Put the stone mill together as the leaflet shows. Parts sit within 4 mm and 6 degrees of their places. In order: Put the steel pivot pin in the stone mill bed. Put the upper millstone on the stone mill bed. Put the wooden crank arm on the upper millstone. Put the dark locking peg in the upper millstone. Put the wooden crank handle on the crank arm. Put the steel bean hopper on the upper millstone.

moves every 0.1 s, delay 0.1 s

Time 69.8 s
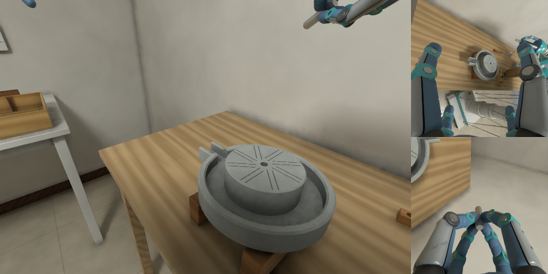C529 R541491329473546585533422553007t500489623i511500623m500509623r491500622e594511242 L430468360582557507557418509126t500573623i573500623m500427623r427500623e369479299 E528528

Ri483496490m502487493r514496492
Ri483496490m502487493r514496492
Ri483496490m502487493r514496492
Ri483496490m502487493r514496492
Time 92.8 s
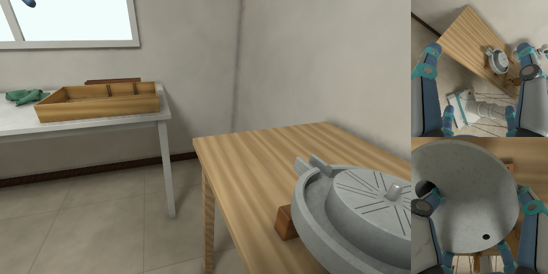C529 R620540258497600497454496411090t500436623i564500624m500540623r434500624e632482189 L429468360582557507557418509126t500573623i573500623m500427623r427500623e368479299 E528528

R457466527504484499500
R455467528504483499500
R455468528504483499500
R455470528504483499500
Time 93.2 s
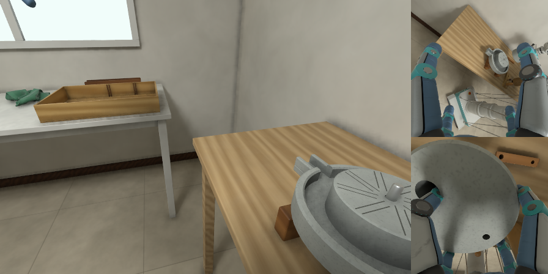C529 R603530270498600497477497403090t500436623i564500624m500540623r434500624e630483204 L429468360582557507557418509126t500573623i573500623m500427623r427500623e368479299 E528528

R455472528504484499500
R453474529504484499500e480492544
R454478528504484499500e479485541
R457485526504485500500e479487535
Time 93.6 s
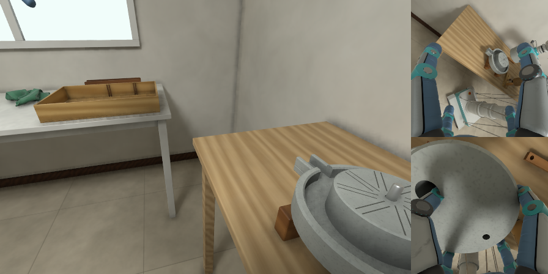C529 R584523283499600498501498400090t500436623i564500624m500540623r434500624e623481224 L429468360582557507557418509126t500573623i573500623m500427623r427500623e368479299 E528528

R464492521505487500500e480494528
R475502514504489500500e486502517
R486505507504492500500e493505507
R494501502e499501501
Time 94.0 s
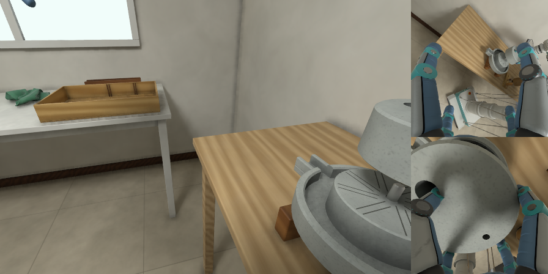C529 R569524293500600499522499402090t500436623i564500624m500540623r434500624e614480237 L429468360582557507557418509126t500573623i573500623m500427623r427500623e369479298 E528528

Re502498498
Re503498497
Re503498497
Re503496498
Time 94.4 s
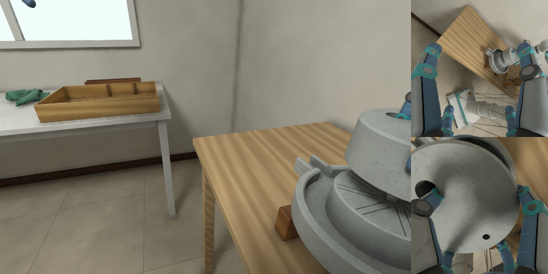C529 R568527294500600499525499403090t500436623i564500624m500540623r434500624e613481238 L429468360582557507557418509126t500573623i573500623m500427623r427500623e369479298 E528528

hold
E496501
E478502
E447505
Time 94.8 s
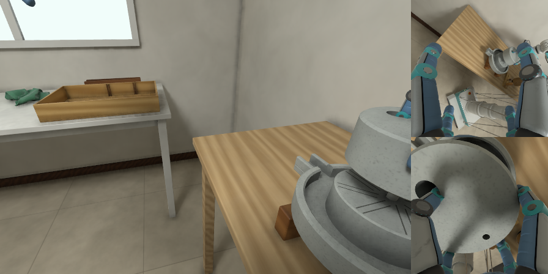C529 R568526294500600499525499403090t500436623i564500624m500540623r434500624e613480238 L429467360582557507557418509126t500573623i573500623m500427623r427500623e368478298 E528528

E412508
E386510
E374511
E380511
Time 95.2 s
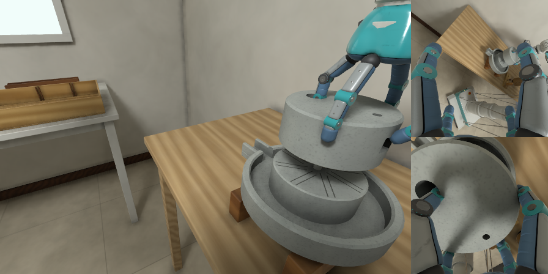C531 R545526312500600499553499415090t500436623i564500624m500540623r434500624e604480272 L393467334576557531551418525126t500573623i573500623m500427623r427500623e353478256 E510530

E403509
E438505
hold
hold
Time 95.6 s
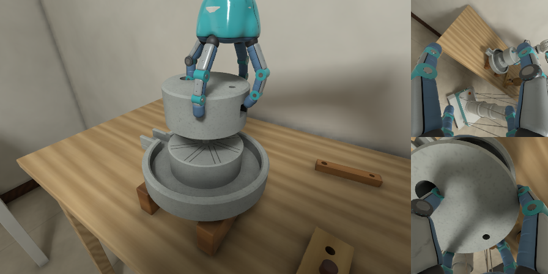C533 R504525324501600499584499446090t500436623i564500624m500540623r434500624e575479314 L357466278555557561535418545126t500573623i573500623m500427623r427500623e355477191 E485532

hold
hold
hold
hold
R500495496501499503500
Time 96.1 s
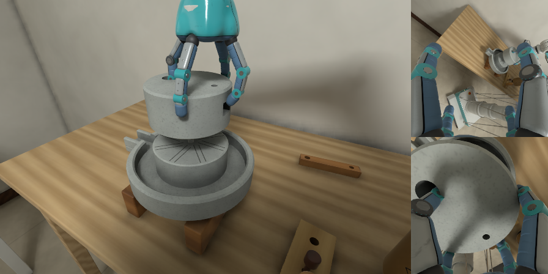C533 R500525324501600499586499450090t500436623i564500624m500540623r434500624e571479317 L355466272552557563533418547126t500573623i573500623m500427623r427500623e357477185 E482532

R500501495
R501505495501499504500
R500504496
R500503497
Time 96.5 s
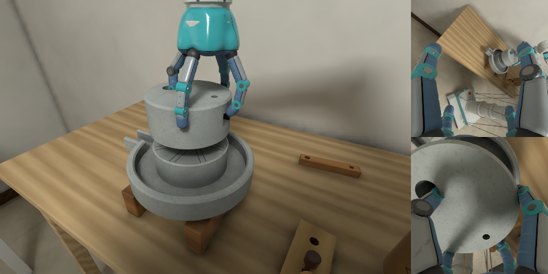C533 R500529323499600499587500451090t500436623i564500624m500540623r434500624e572481317 L355466272552557563533418547126t500573623i573500623m500427623r427500623e357477185 E482532

R500502498
R500497499
hold
R500490498
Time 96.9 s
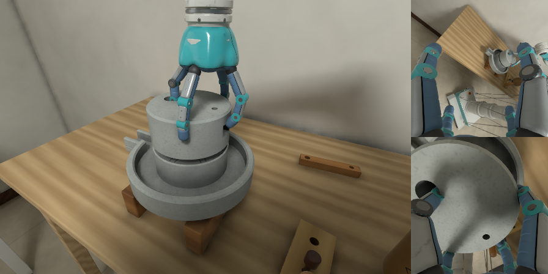C533 R500534323499600499587500451090t500436623i564500624m500540623r434500624e572484316 L355466272552557563533418547126t500573623i573500623m500427623r427500623e357477185 E482532

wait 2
R500490498501500503500
R500492498
R499495499501501503500
R499497499
R500497498
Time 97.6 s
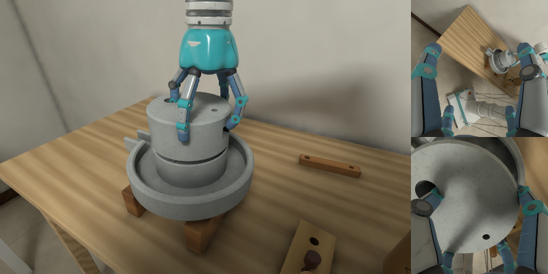C533 R500535323499600498587500451090t500436623i564500624m500540623r434500624e572485316 L355466272552557563533418547126t500573623i573500623m500427623r427500623e357477185 E482532

R500496498
hold
hold
hold
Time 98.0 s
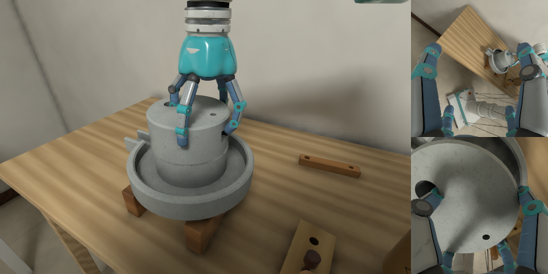C533 R500536323499600499587500450090t500436623i564500624m500540623r434500624e572485316 L355466272552557563533418547126t500573623i573500623m500427623r427500623e357477186 E482532

hold
R501499498500500500500t500516502i476500502m500480495r523500503
R500498498t500501500i500500501m500499500r500500501
R500497498t500499500i501500500m500501500r499500500
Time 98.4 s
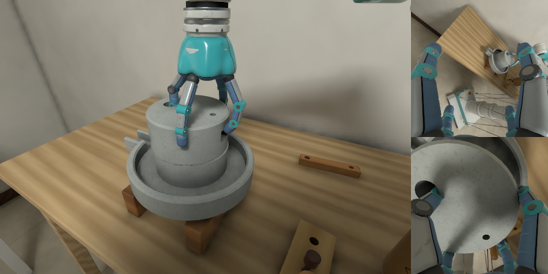C533 R499536323501600499587499451091t500436623i565500624m500540623r434500624e571485316 L355466272552557563533418547126t500573623i573500623m500427623r427500623e357477186 E482532

R500497498t500498500i502500501m500502500r498500501
R501497498t500497501i502500501m500503500r498500501
R501497498t500493500i504500501m500511500r498500501
R502489498i504500500m500522500r498500500
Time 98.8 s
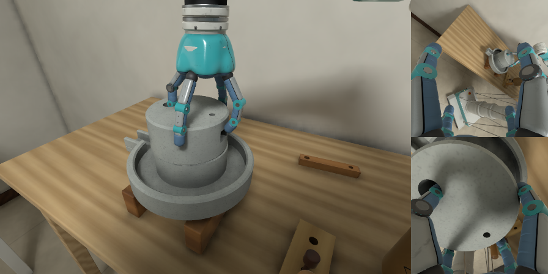C533 R499535323499600499587500450097t500433622i569500623m500543623r430500624e571485317 L355466272552557563533418546126t500573623i573500623m500427623r427500623e357477186 E482532

R503479498t500498500m500525499
R503474498m500518499r499500499
R502476498t500502501r499500499
R502484499i498500500
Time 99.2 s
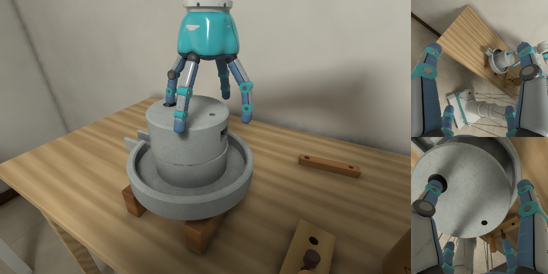C533 R500528323499600499587500450125t500428623i573500623m500567623r428500624e572482317 L355466272552557563533418547126t500573623i573500623m500427623r427500623e357477186 E482532

Ri497500500r502500499
R500498499t500501500r502500500
R500499499
hold
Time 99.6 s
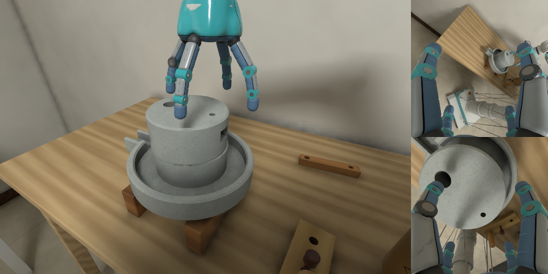C533 R500525323499600499587500450126t500430623i570500624m500570623r430500623e572480318 L355466272552557563533418547126t500573623i573500623m500427623r427500623e357477186 E482532

hold
R510497502501503501500t500508500i493500500m500491500r508500500
R522496504503506502500t500512500i489500500m500487500r511500500
R533499507504508503500t500511500i489500500m500488500r511500500e537498495
R539505509504509503500t500508500i490500500m500488500r510500500e543498492
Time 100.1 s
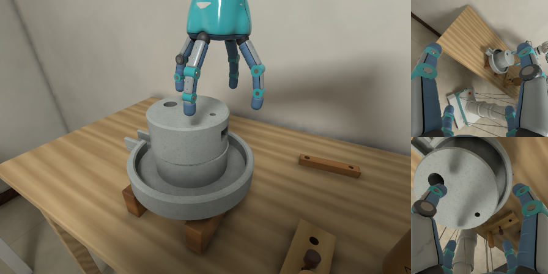C533 R505524324498600501585502447112t500437623i564500624m500562623r437500624e577479317 L355466272552557563533418547126t500573623i573500623m500427623r427500623e357477186 E482532

R543510512504510502500t500505500i490500500m500488500r511500500
R546514514504511501500t500504500i490500500m500488500r511500500
R547516514504512501500t500505500i490500500m500488500r511500500
R547517515503512501500t500507500i490500500m500488500r511500500
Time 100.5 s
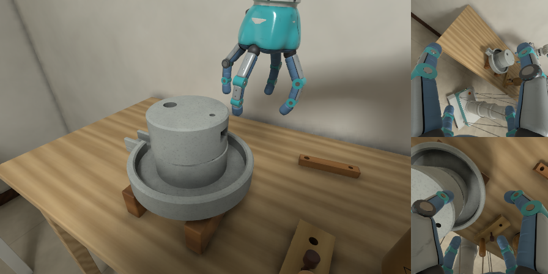C533 R523529329495600507576508435090t500446624i552500624m500548623r449500624e596480312 L355466272552557563533418547126t500573623i573500623m500427623r427500623e357477186 E482532

R546519516501512501500t500508500i489500500m500488500r511500500
R544520516500511500500t500508500i489500500m500488500r512500500
R544521517499511499500t500508500i488500500m500493500r512500500
R543522518498512499500t500510500i488500500m500495500r506500500
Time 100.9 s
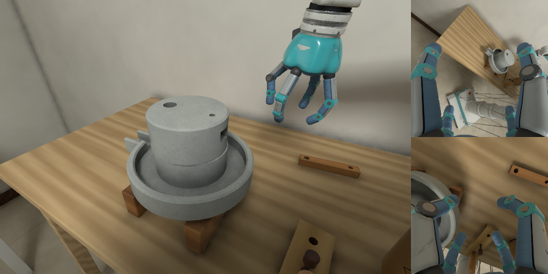C533 R542537335496599510563511423068t500454623i540500624m500535623r461500624e612480304 L355466272552557563533418546126t500573623i573500623m500427623r427500623e357477186 E482532

R542523519497512499500t500512500i494500500m500496500r506500500
R540524519496511499500t500512500i495500500
R536523518496511499500t500507498i488500496m500488497r513500496
R531522517496510500500t500503500i498500500m500499500r502500500
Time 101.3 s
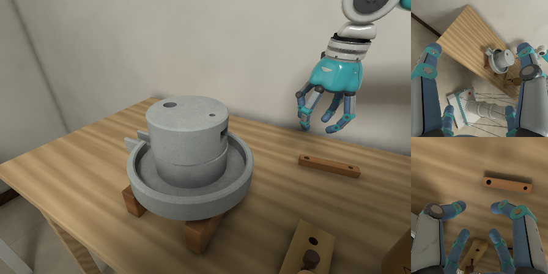C533 R561548343499600506549506413049t500467624i531500624m500530623r470500624e619482298 L355466272552557563533418546126t500573623i573500623m500427623r427500623e357477186 E482532

R524518514496508500500t500502500
R517514510497506499500i504500501r496500501
R509508505
R503502501500501500500
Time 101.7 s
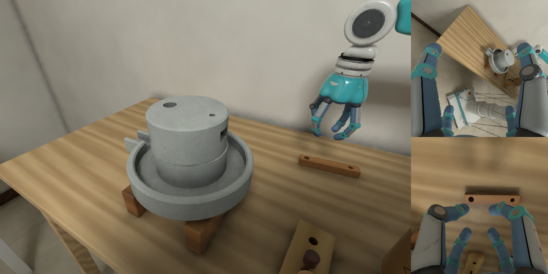C533 R572556349500600500538501407043t500471623i528500623m500527623r473500623e619485297 L355466272552557563533418547126t500573623i573500623m500427623r427500623e357477186 E482532

hold
R500498499500500500500
R500500499
R500510498
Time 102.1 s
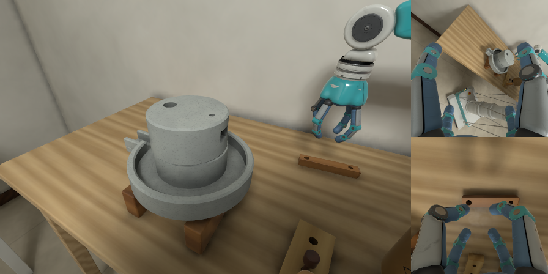C533 R573557350500600500537500407043t500472623i528500623m500528623r472500623e619485297 L355466272552557563533418547126t500573623i573500623m500427623r427500623e357477186 E482532

R500522496
R501531495
R502534495
R500531497
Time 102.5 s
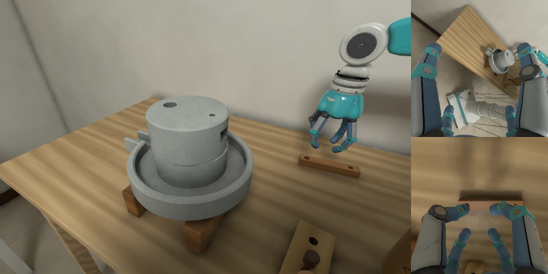C533 R573566348500600500537500407043t500472623i528500623m500528623r472500623e618489297 L355466272552557563533418547126t500573623i573500623m500427623r427500623e357477186 E482532

R500527499
R500521500
R500516499
R500507500
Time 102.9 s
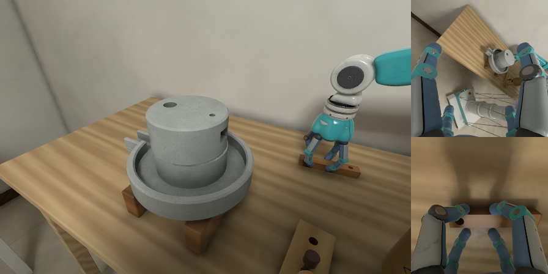C533 R573578348500600500537500407043t500472623i528500623m500528623r472500623e615496296 L355466272552557563533418547126t500573623i573500623m500427623r427500623e357477186 E482532

R500501500
hold
hold
Rt500505500i495500500m500495500r505500500
hold
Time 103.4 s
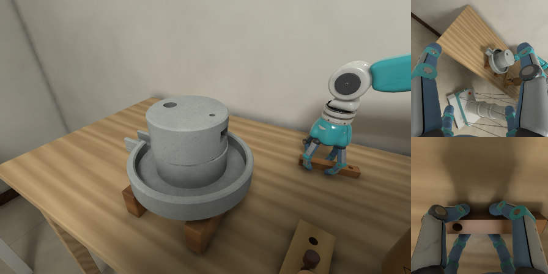C533 R573580348500600500537500407044t500472623i528500623m500528623r472500623e615497297 L355466272552557563533418546126t500573623i573500623m500427623r427500623e357477186 E482532

Rt500505500
Rt500503500i495500500m500495500r501500500
R500500499t500502499i498500499m500498499r502500499
Rt500510496i487500495m500487495r514500495
Rt500518491i476500487m500476487r526500487
Rt500522488i470500482m500469482r532500481
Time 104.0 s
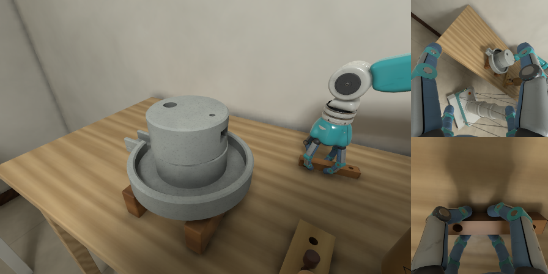C533 R573580348500600500537500407034t500477623i524500623m500524623r475500623e615497296 L355466272552557563533418546126t500573623i573500623m500427623r427500623e357477186 E482532

Ri471500483r530500482
Ri472500484m500471484
hold
hold
R500489500
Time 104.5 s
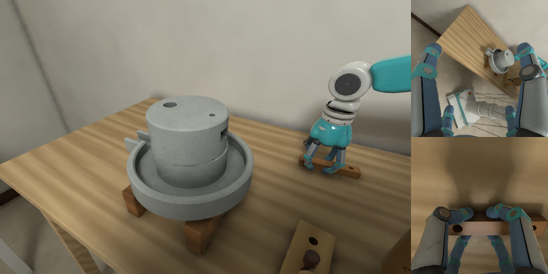C533 R573580348500600500537500407031t500479622i522500622m500522622r477500622e615497296 L355466272552557563533418547126t500573623i573500623m500427623r427500623e357477186 E482532

R500478500
R500469500500502500500
R500465499500504500500
R498459498500509500500
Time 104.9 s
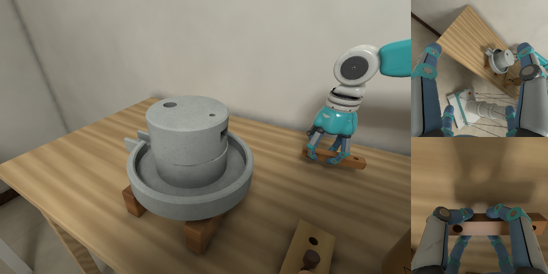C533 R573571348500600500535500406031t500479622i522500622m500522622r477500622e617493296 L355466272552557563533418547126t500573623i573500623m500427623r427500623e357477186 E482532

R495453498501514500500
R492450497501516499500
R490450497500516499500e502475504
R490454497500516500500e500479504
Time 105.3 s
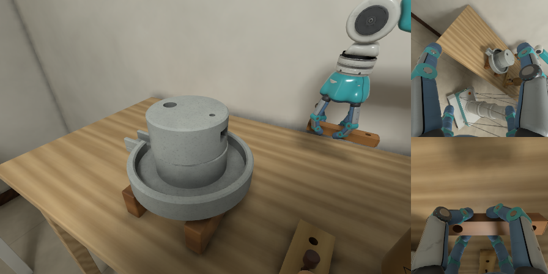C533 R570552347501600501516501401031t500479622i522500622m500522622r477500622e620484296 L355466272552557563533418546126t500573623i573500623m500427623r427500623e357477186 E482532

R491460498500514500500e499485503
R493468498500511500500e498490503
R495477498500509500500e498492503
R497487498
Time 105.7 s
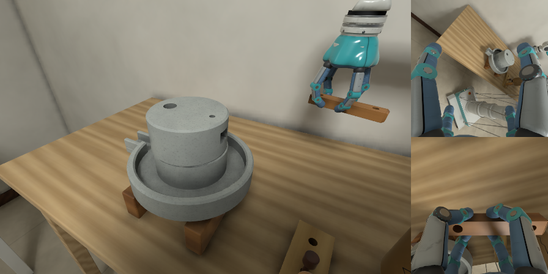C533 R566537346501600502496502400031t500479622i522500622m500522622r477500622e620477298 L355466272552557563533418546126t500573623i573500623m500427623r427500623e357477186 E482532

hold
hold
hold
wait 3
R500500499
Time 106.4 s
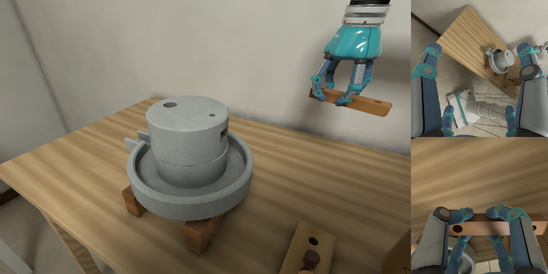C533 R566534346501600501494502400031t500479622i522500622m500522622r477500622e620476298 L355466272552557563533418547126t500573623i573500623m500427623r427500623e357477186 E482532

Rt500520490m499471483
hold
hold
B499500495
B495500482
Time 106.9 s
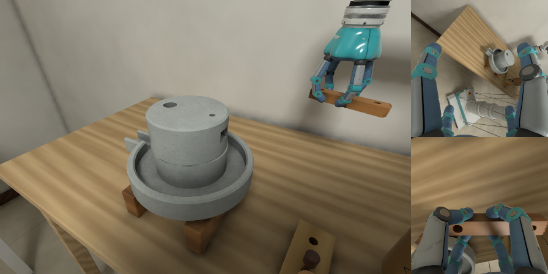C533 R566535346501600501494502400031t500479622i522500622m500522622r477500622e620476298 L355466272552557563533418547126t500573623i573500623m500427623r427500623e357477186 E482532

R501498499 B490500463
R503497497500501500500 L502498498 B486500448
B485498441
B486497442
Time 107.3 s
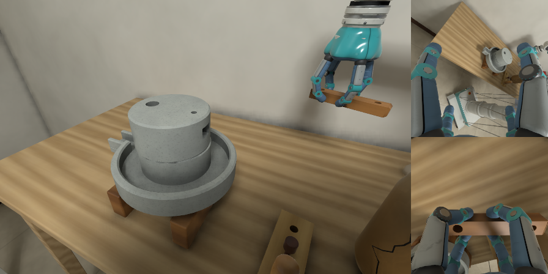C533 R566534346501600501494501400031t500479622i522500622m500522622r477500622e620476298 L355466272552557563533418546126t500573623i573500623m500427623r427500623e357477186 E482532

R500500501 L500499502 B489496449
B493495463
R499499500 L499499499
Ri472501484m499471482r530501482
